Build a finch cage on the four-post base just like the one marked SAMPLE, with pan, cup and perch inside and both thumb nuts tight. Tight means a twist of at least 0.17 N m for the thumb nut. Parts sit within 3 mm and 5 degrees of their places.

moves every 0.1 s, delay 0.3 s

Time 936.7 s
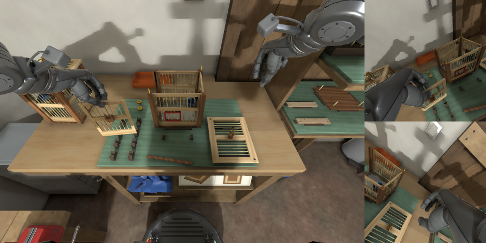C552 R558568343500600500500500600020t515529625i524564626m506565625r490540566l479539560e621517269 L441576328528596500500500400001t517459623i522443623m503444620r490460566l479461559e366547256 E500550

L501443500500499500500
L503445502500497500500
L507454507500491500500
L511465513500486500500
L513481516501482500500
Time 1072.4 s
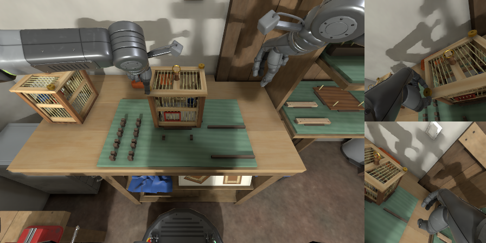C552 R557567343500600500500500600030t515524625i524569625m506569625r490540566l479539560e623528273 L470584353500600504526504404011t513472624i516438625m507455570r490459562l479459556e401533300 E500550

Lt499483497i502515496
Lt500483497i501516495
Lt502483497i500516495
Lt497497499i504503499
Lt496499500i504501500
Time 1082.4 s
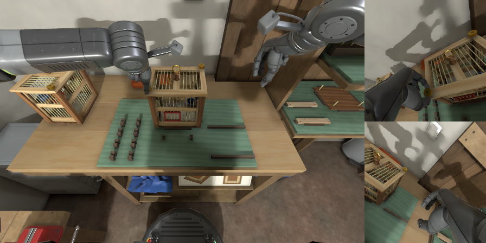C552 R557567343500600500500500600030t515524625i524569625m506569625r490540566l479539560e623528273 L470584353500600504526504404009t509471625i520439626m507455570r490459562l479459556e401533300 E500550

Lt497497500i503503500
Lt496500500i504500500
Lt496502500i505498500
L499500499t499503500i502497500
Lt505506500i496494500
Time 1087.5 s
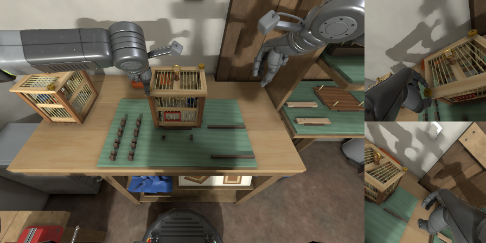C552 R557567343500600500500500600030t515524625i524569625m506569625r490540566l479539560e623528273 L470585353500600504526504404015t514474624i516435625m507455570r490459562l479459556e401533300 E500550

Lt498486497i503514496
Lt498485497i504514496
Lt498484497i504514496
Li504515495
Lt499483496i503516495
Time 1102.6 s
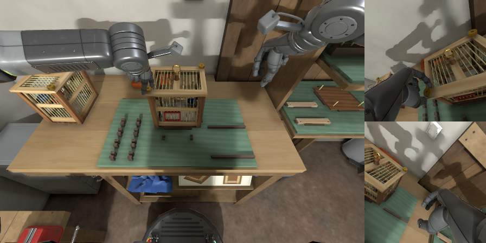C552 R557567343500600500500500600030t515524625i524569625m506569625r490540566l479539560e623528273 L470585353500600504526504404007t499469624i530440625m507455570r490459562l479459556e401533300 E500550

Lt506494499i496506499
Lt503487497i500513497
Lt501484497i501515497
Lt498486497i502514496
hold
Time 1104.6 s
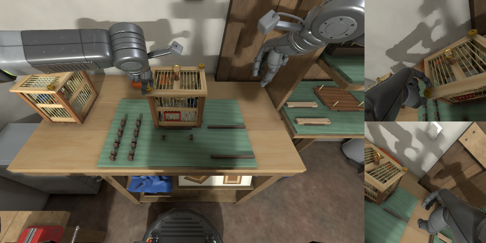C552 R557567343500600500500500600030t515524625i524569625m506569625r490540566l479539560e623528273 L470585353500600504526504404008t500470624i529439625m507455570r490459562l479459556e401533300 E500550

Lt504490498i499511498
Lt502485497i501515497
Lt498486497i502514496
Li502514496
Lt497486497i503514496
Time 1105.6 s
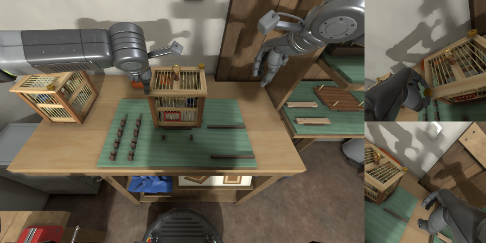C552 R557567343500600500500500600030t515524625i524569625m506569625r490540566l479539560e623528273 L470585353500600504526504404010t510471624i519438626m507455570r490459562l479459556e401533300 E500550

hold
Lt498498500i503502500
Lt496501500i503499500
Lt496502500i504498500
Lt499503500i500496500
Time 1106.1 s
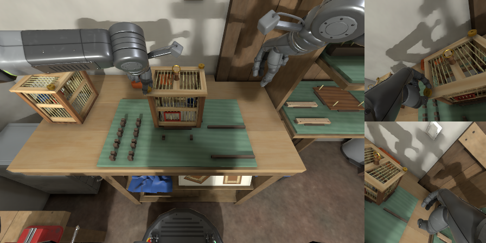C552 R557567343500600500500500600030t515524625i524569625m506569625r490540566l479539560e623528273 L470585353500600504526504404003t502467624i528443625m507455570r490459562l479459556e401533300 E500550

Lt506506500i495493500
Lt512508500i489493500
Lt514506500i487495500
Lt510501499i491500499
Lt505493498i496508498
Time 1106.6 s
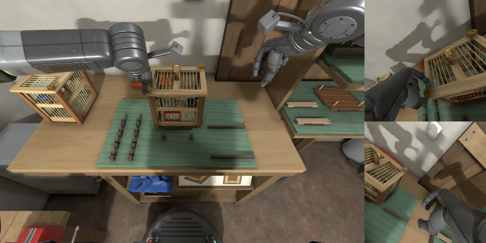C552 R557567343500600500500500600030t515524625i524569625m506569625r490540566l479539560e623528273 L470585353500600504526504404011t503471625i527437625m507455570r490459562l479459556e401533300 E500550

Lt502486497i500514497
Lt502485497i502515497
Lt498486497
Li503514496
Lt497485497i503514495
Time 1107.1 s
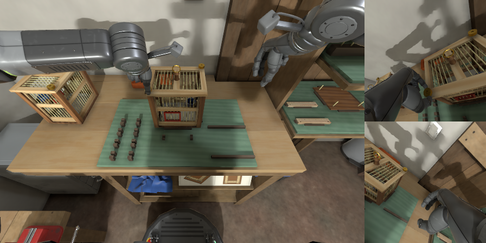C552 R557567343500600500500500600030t515524625i524569625m506569625r490540566l479539560e623528273 L470585353500600504526504404011t515472624i516437625m507455570r490459562l479459556e401533300 E500550

Lt498484497i504515495
Lt498483497i504515495
Lt499483497i504515496
Lt501483497i502516495
Lt502483497
Li497515495
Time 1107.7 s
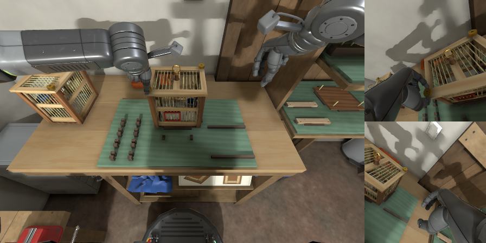C552 R557567343500600500500500600030t515524625i524569625m506569625r490540566l479539560e623528273 L470585353500600504526504404008t508470624i522439626m507455570r490459562l479459556e401533300 E500550

Lt497500500i503500500
Lt496503500i504498500
Lt498504500i503496500
Lt503506500i497494500
Lt510507500i491493500
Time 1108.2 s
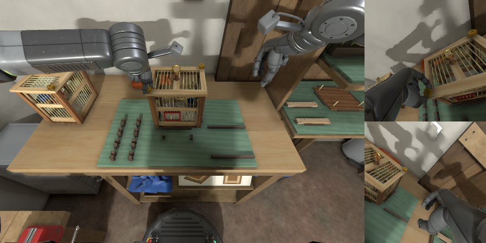C552 R557567343500600500500500600030t515524625i524569625m506569625r490540566l479539560e623528273 L470585353500600504526504404003t501466624i529443625m507455570r490459562l479459556e401533300 E500550

Lt514507500i487494500
Lt512503500i489498500
Lt507496499i494504499
Lt503488498i499512497
Lt501485497i501515496
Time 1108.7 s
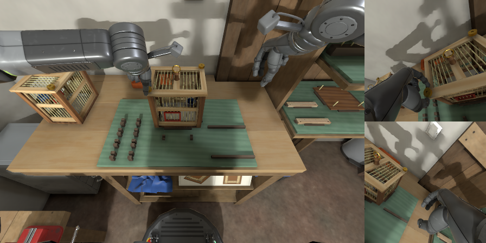C552 R557567343500600500500500600030t515524625i524569625m506569625r490540566l479539560e623528273 L470585353500600504526504404015t509474624i522434625m507455570r490459562l479459556e401533300 E500550

Lt498486497i502514496
L499499499t498486497
Lt498486497i504514496
Lt498485497
Lt498484497i504515496
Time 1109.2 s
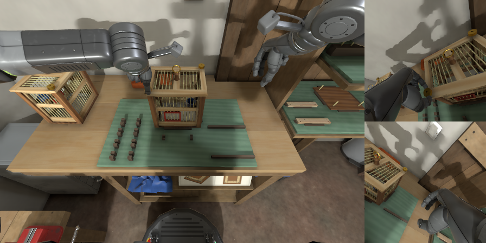C552 R557567343500600500500500600030t515524625i524569625m506569625r490540566l479539560e623528273 L470585353500600504526504403011t514472624i516438625m507455570r490459562l479459556e401533300 E500550

Lt498483497i503515496
Lt499483497i502516496
Lt501483497
Lt503483497i498515495
Lt497498500i503502499
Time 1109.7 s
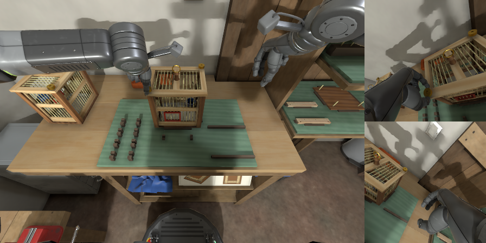C552 R557567343500600500500500600030t515524625i524569625m506569625r490540566l479539560e623528273 L470585353500600504526504404008t508470625i522439626m507455570r490459562l479459556e401533300 E500550

Lt496501500i505499499
hold
Lt501505500i500496500
Lt507507500i493493500
Lt513508500i488493500
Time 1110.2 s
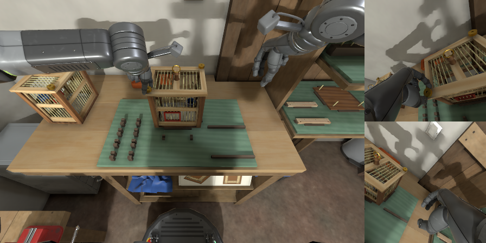C552 R557567343500600500500500600030t515524625i524569625m506569625r490540566l479539560e623528273 L470585353500600504526504404004t500467624i529442625m507455570r490459562l479459556e401533300 E500550

Lt513506500i487495500
Lt508499500i492501500
Lt504491498i497509498
Lt502485497i501515497
Lt499485497i502515497
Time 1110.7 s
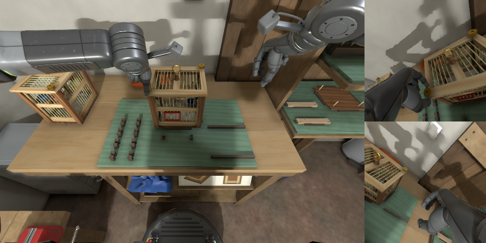C552 R557567343500600500500500600030t515524625i524569625m506569625r490540566l479539560e623528273 L470585353500600504526504404016t511475625i519434625m507455570r490459562l479459556e401533300 E500550

hold
Lt498486497i503514496
Lt498485496i504514495
Lt498484496i504514495
Lt499483497i504515495
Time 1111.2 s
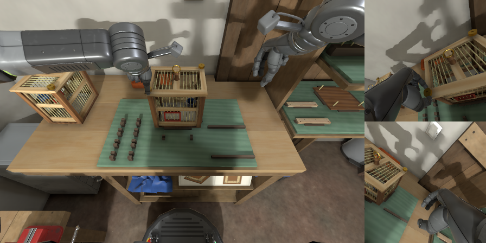C552 R557567343500600500500500600030t515524625i524569625m506569625r490540566l479539560e623528273 L470585353500600505526504404011t513472625i516438626m507455570r490459562l479459556e401533300 E500550

Lt500483497
Lt501483497i501515495
Lt502483497i499515495
Lt497497500i503503500
Lt496500500i504500500
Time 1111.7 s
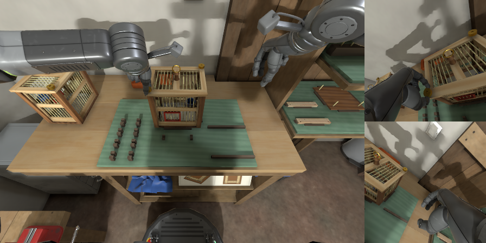C552 R557567343500600500500500600030t515524625i524569625m506569625r490540566l479539560e623528273 L470585353500600504526504404007t506469624i524440625m507455570r490459562l479459556e401533300 E500550

Lt496501500i505498500
Lt499503500i502497500
Lt505506500i496494500
Lt511508500i489493500
Lt513507500i486494500
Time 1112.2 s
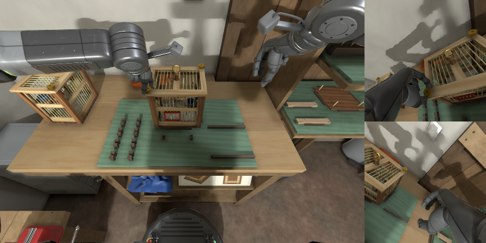C552 R557567343500600500500500600030t515524625i524569625m506569625r490540566l479539560e623528273 L470585353500600504526504404004t500467624i530442625m507455570r490459562l479459556e401533300 E500550

Lt511502500i490499500
Lt506494499i495506499
Lt503487497i500513497
Lt501484496i501515496
Lt498486497i502514496
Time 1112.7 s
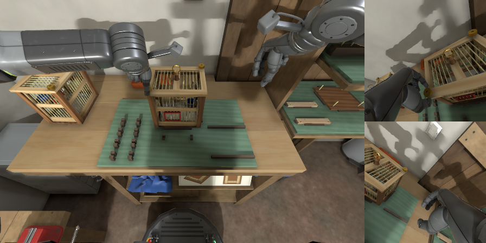C552 R557567343500600500500500600030t515524625i524569625m506569625r490540566l479539560e623528273 L470585353500600504526504404016t513476625i517434626m507455570r490459562l479459556e401533300 E500550

Lt498486497i503514496
Lt498485497i504514496
Lt498484497i504514496
Lt498484496i504515495
Lt498483496i503515495
Lt499483497i501516495
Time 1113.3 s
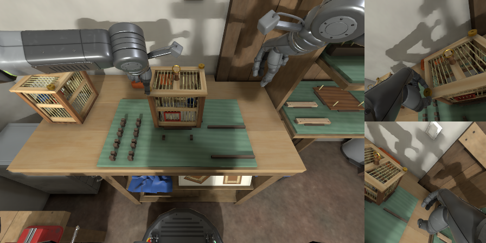C552 R557567343500600500500500600030t515524625i524569625m506569625r490540566l479539560e623528273 L470585353500600504526504404011t513472624i517438625m507455570r490459562l479459556e401533300 E500550

Lt501483497i500516495
Lt502483498
Lt495498500i503502500
Lt494500500i504498500
Lt496502499i503497500
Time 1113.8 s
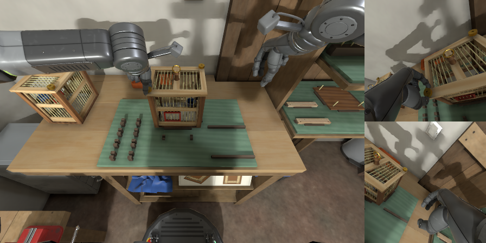C552 R557567343500600500500500600030t515524625i524569625m506569625r490540566l479539560e623528273 L470585353500600504526504404005t505468625i526441625m507455570r490459562l479459556e401533300 E500550

Lt502505500i499495500
Lt509507500i492493500
Lt514507500i487493500
Lt512504500i488497500
Lt507498499i493503499
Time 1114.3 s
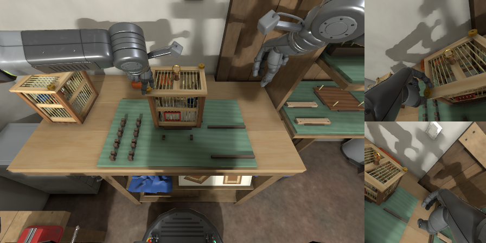C552 R557567343500600500500500600030t515524625i524569625m506569625r490540566l479539560e623528273 L470585353500600504526504404007t500469624i530440625m507455570r490459562l479459556e401533300 E500550

Lt503490498i498511498
Lt502485497i501515497
Lt499486497i502514497
Lt499486497i503514496
Lt498486496
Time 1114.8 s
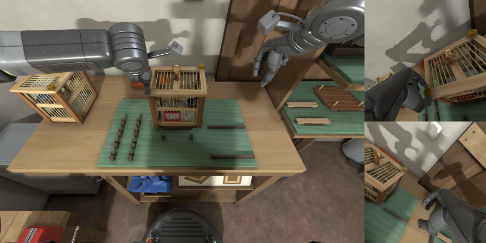C552 R557567343500600500500500600030t515524625i524569625m506569625r490540566l479539560e623528273 L470585353500600504526504404012t514473624i516437625m507455570r490459562l479459556e401533300 E500550

Lt498485496i503514495
Lt498484496i504514495
Lt498483497i504515495
Lt498482497i503515495
Lt498482497i500516495
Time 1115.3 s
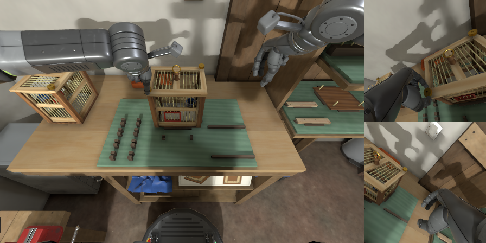C552 R557567343500600500500500600030t515524625i524569625m506569625r490540566l479539560e623528273 L470585353500600504526504404010t512472624i518438626m507455570r490459562l479459556e401533300 E500550

Lt500482497
L500500499t503487498i498512496
Lt499492499i500506498
Lt494498499i504499500
Lt493500499i504497500
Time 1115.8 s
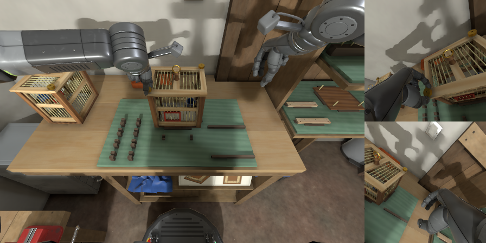C552 R557567343500600500500500600030t515524625i524569625m506569625r490540566l479539560e623528273 L470585353500600504526504404005t506469625i526443625m507455570r490459562l479459556e401533300 E500550

Lt498503499i500494500
Lt506507499i493492500
Lt513508500i488493500
Lt513506500i487495500
Lt499499500i501500500m500500501
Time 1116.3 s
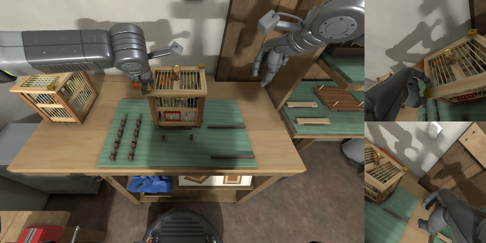C552 R557567343500600500500500600030t515524625i524569625m506569625r490540566l479539560e623528273 L470585353500600504526504404010t502471624i528437625m507455570r490459562l479459556e401533300 E500550

Lt502499500i497498500m500501504r500500502l500501502
Lt503499500i497498500r500501503l500502503
Lt505502500i495497500r500501503
Lt503503500i498497500r500500502
Li499498500l500500501
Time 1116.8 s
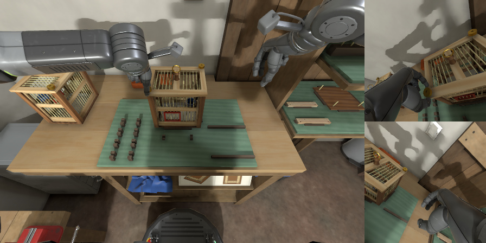C552 R557567343500600500500500600030t515524625i524569625m506569625r490540566l479539560e623528273 L470585353500600504526504404015t511474625i519433625m507456572r490459563l479460557e401533300 E500550

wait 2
L499499499500497500500
L499498499499494500500l501500500e505495502
L499498499498491500500
L500498498497490499500
L500499498497492499500
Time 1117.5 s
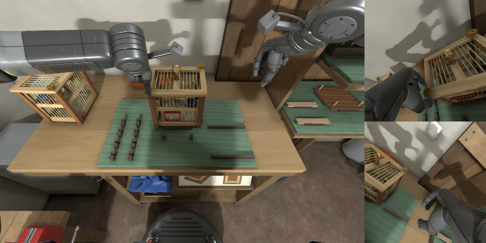C552 R557567343500600500500500600030t515524625i524569625m506569625r490540566l479539560e623528273 L470585353500600504527504404020t515477625i515429625m507456574r490460566l478461559e402533300 E500550

L499499499498494500500
hold
L499499498500499500500
hold
hold
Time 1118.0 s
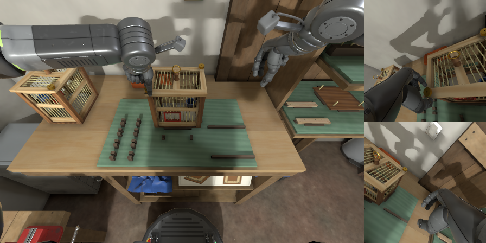C552 R557567343500600500500500600030t515524625i524569625m506569625r490540566l479539560e623528273 L470585352500600500541500409020t515477625i515429625m507456574r490460566l479461559e405532302 E500550

Lt500497500i500502500
Lt500491500i500507500
Lt500488500i501511500
Lt500495499i500505499
Lt501483494i502516494m500500498r500500498l500500498
Lt504467485i506531485m500500497r500500497
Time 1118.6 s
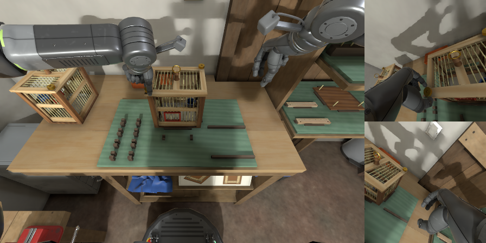C552 R557567343500600500500500600030t515524625i524569625m506569625r490540566l479539560e623528273 L470585352500600500542500409015t515474625i515432625m507456574r490460566l479461559e405532302 E500550

Lt505458478i508539478m500500497r500500497l501500497
Lm500500497r500500497
Lt505458478i508539478m500500497r500500497l501499498
Lt506459478m500500497r500500497l500500498
Lm500500497r500500497l500500498
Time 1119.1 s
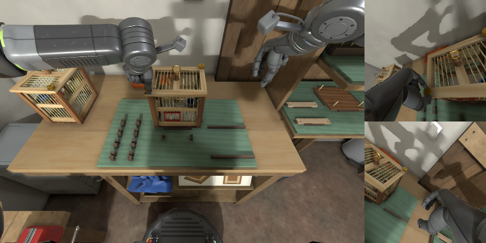C552 R557567343500600500500500600030t515524625i524569625m506569625r490540566l479539560e623528273 L470585352500600500542500409008t515469624i515437625m507456571r490460563l479461557e405532302 E500550

hold
L499498500500504500500m500500497r500499497l500499498
L499498500500509500500
L499499499500512500500m500500497l500499498
L499499499500512500500
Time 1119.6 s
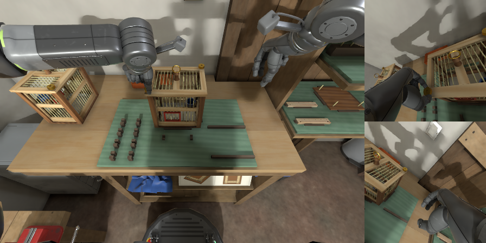C552 R557567343500600500500500600030t515524625i524569625m506569625r490540566l479539560e623528273 L470585352500600500542500409007t515468624i516436625m507456567r490460559l479460554e405532302 E500550

L499498500501512500500m500499498r500499499l500499499
L500498500501512499500
L500499499500508499500
L500499499t500460478i508540477r499499499
L501499499500501500500
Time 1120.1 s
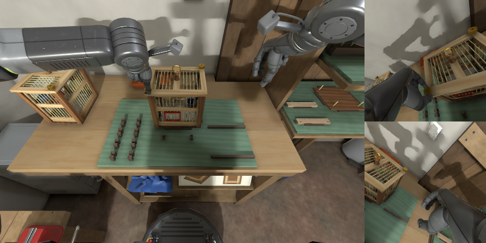C552 R557567343500600500500500600030t515524625i524569625m506569625r490540566l479539560e623528274 L470585352500600500524500403007t519468624i515436625m507456563r490459557l478459552e401533300 E500550

hold
hold
L500499499500506500500
L500499499500512500500e492499494
L500498499500515500500
L500498499500514500500t498460479r500499500
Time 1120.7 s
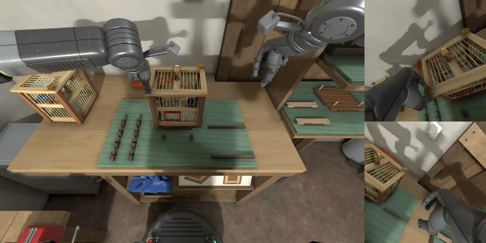C552 R557567343500600500500500600030t515524625i524569625m506569625r490540566l479539560e623528273 L470585352500600500517500402007t520468624i515436625m507455562r490458556l478458551e399534299 E500550

L500498500500509500500
hold
L501498499
hold
L500499499500502499500t497460478i508541476
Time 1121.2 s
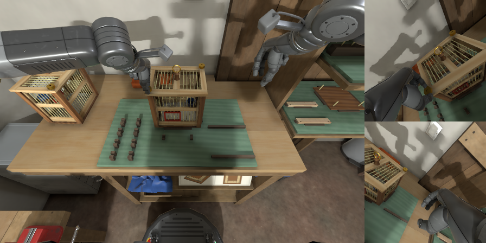C552 R557567343500600500500500600030t515524625i524569625m506569625r490540566l479539560e623528273 L470585352500600500497500400007t520468624i515436625m507455562r490457556l478458551e396534296 E500550

L500498499500506499500
L500498499500510500500
L500498499500512500500
L500498499500512500500t496460479
L500498499501509500500
hold
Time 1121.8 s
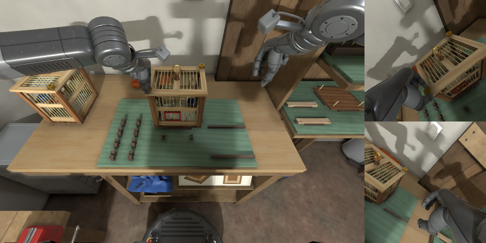C552 R557567343500600500500500600030t515524625i524569625m506569625r490540566l479539560e623528273 L470585352500600500490500401007t519468624i515436625m507455562r490457556l478458551e394535295 E500550

hold
L500498499500504500500
L500498499500507500500
hold
hold
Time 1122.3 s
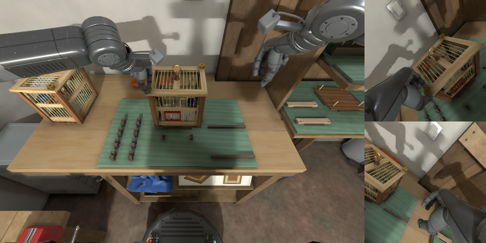C552 R557567343500600500500500600030t515524625i524569625m506569625r490540566l479539560e623528273 L470585352500600501479501402008t519468624i515436625m507455562r490457556l478458551e392536294 E500550

hold
Lt495461479
hold
L500498499500497500500t493467484i507537482r500500499l500500499
L500498499500490500500t491474489i505530487l500499499
L501498499500487500500t490482493i504523492e508493505
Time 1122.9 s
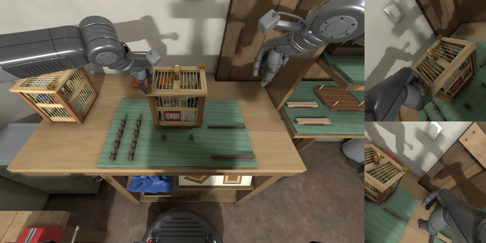C552 R557567343500600500500500600030t515524625i524569625m506569625r490540566l479539560e623528273 L470585352500600501473500404008t519468624i515436625m507455562r490457556l478458551e391537294 E500550

L500498499500489500500t493487496i503516495
L499499499500493500500t496490497i501512497
L499499499t499491497i501510497
Lt500492498i501508498
Lt500493498i501507498m500500501r500500501l501501501
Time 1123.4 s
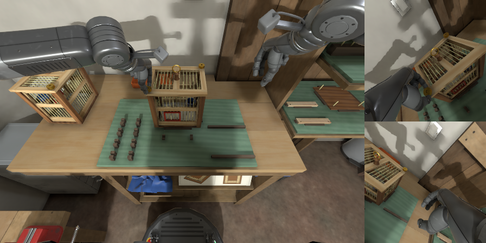C552 R557567343500600500500500600030t515524625i524569625m506569625r490540566l479539560e623528273 L470585352500600500489500401009t513470624i516436625m507455562r490457555l478457550e394534295 E500550

Lt500494499i501506499
Lt500497499i500503499
Lt499500500i500501500m500500499r500500499l500499499
Lt499501500i500499500m500500499
Lt499501500i500499500
Lt500502500i500498500
Lt500503500i500497500m500500501r500500501l500500501
Lt501505500i500495500m500501505r500501504l500502503
